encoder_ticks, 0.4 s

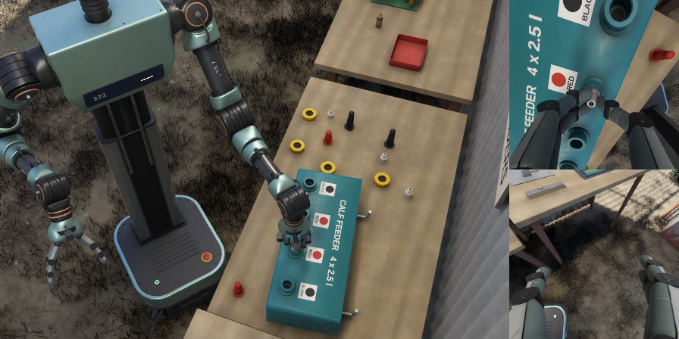R joints -30 23 135 -1 -67 103, 400 -319 293, 63 -15 -77, 2 -98 21, 126, tips 0 -75 146, 12 74 147, -12 74 147. L joints 31 3 58 0 -89 60, 583 274 182, 1 4 -100, -48 -88 -4, 4, tips 0 11 145, 12 -10 146, -12 -11 146. Torso joints 917. Base. Camera 1249 -186 1685, -52 26 -81, 48 87 -3
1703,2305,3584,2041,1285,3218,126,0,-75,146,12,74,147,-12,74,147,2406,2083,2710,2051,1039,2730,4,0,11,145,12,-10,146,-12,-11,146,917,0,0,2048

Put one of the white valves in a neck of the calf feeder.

1702,2305,3585,2040,1285,3217,126,0,-75,146,12,74,147,-12,74,147,2406,2083,2690,2051,1059,2729,0,0,4,142,12,-6,144,-12,-4,143,917,0,0,2048
